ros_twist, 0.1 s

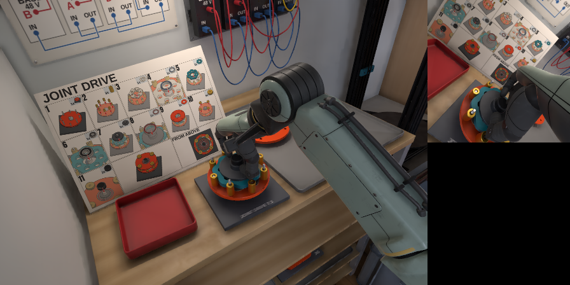R 541 47 87, 3 0 -100, 100 1 3, 25, tips 22 26 129, 22 87 130, 8 53 90, -14 48 80. Base. Camera 155 265 504, 72 -31 -62, -48 -87 -11

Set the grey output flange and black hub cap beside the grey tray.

twist: {linear: {x: 0.002, y: 0.000, z: -0.009}, angular: {x: 0.00, y: 0.00, z: 0.00}}
gripper: {position: 0.019}
thumb: {thumb_x: 0.000, thumb_y: 0.000, thumb_z: 0.000}
index: {index_x: 0.000, index_y: 0.000, index_z: 0.000}
middle: {middle_x: 0.000, middle_y: 0.000, middle_z: 0.000}
ring: {ring_x: 0.000, ring_y: 0.000, ring_z: 0.000}
cmd_vel: {linear: {x: 0.000, y: 0.000}, angular: {z: 0.00}}
